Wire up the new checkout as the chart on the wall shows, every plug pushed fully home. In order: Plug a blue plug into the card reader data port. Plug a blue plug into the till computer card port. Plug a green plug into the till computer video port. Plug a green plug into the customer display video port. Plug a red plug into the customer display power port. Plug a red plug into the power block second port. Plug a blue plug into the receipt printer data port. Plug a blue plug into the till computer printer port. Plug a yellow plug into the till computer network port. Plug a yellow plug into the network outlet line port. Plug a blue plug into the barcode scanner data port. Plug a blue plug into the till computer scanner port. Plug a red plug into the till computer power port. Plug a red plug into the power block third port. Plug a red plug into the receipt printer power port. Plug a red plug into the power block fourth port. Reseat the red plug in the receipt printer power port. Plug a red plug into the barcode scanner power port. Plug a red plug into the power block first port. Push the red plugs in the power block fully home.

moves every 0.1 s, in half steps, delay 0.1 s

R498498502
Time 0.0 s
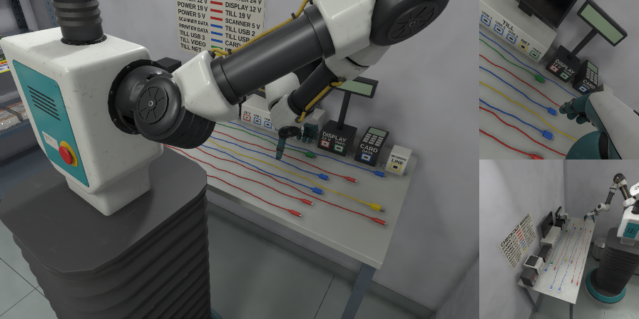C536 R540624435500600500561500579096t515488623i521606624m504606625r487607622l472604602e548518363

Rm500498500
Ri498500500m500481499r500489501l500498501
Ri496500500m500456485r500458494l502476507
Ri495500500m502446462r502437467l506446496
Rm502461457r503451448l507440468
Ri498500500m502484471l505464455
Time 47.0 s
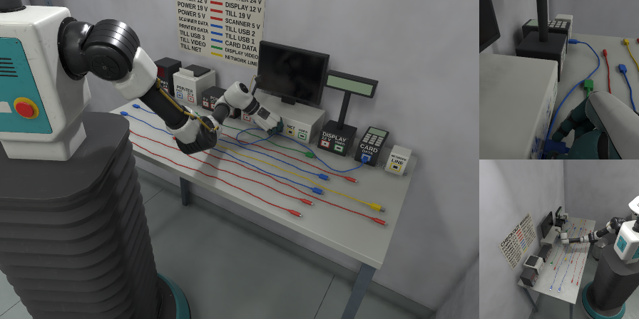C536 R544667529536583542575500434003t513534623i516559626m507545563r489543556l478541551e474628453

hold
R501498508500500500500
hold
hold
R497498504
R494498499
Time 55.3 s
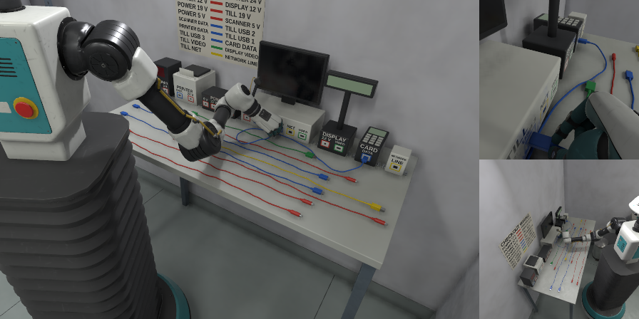C536 R542667525527587541584500445000t513540624i517556625m506545563r490543556l478542551e477628445

R501498506
R498498500t503516494
R498498500t502510496i501490496m500500502r500499502l500499501
R498498500t501497499i499502499m500500504r500499504l501498506
Rt501489500i499510500m500497508r500498508l501498505
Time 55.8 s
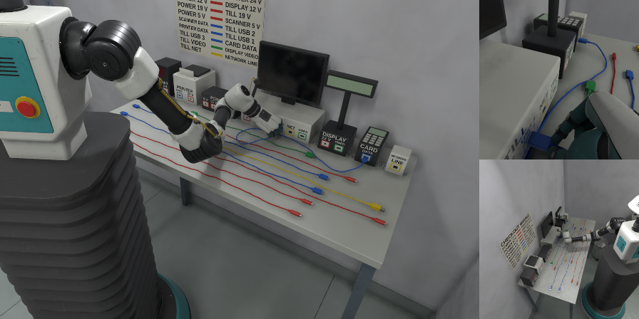C536 R542668525527587542584500446000t514538624i516556625m506545565r490542558l478540553e478629444

Rt501488501i499512501m500499508r500499505
Rt501489501i499511501l500500502
Rt500496500i499504500m500500502r500500502
Ri499500500m500500502l500500502
Ri500499500r500500502
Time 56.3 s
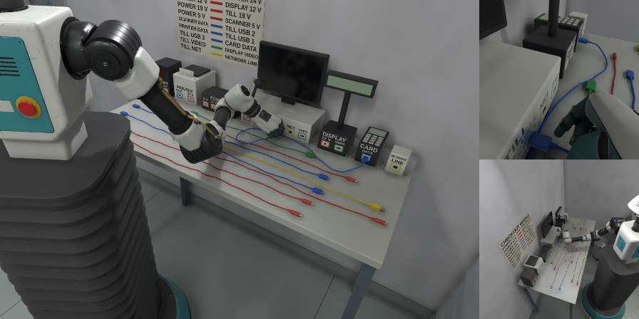C536 R542668525527587542584500446014t515527624i515568626m507543573r490541564l478539558e478629444

Ri500499500l500500502
R496494497r500499501
R493476495l501500501
R488458490500498500500t500496500i500504500
R471452493500490500500
R451460501498478500500
R438470517500468500500
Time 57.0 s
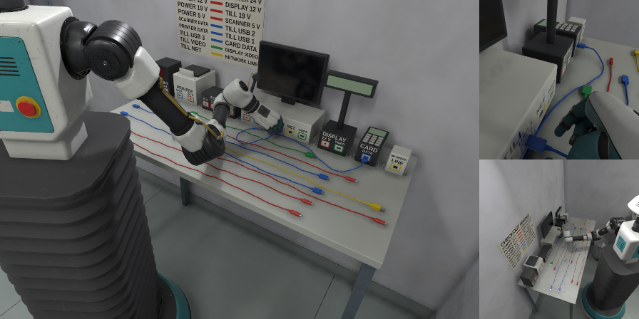C536 R539662524526587543586500448018t515524624i515570626m507543574r490540566l479539560e480628440

R432482529500462500500
R431490534500460500500
R429492536500458500500
R431492536500458500500
R431494536500458500500
